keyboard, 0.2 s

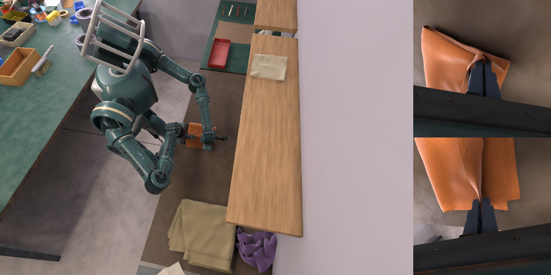R -109 1118 698, 27 90 34, -16 39 -91, 4. L 12 1131 664, 1 92 39, -16 39 -91, 2. Base. Camera 1929, 0 85 53, 100 0 0

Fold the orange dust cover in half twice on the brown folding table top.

R> d3 f2 w1 L> z2
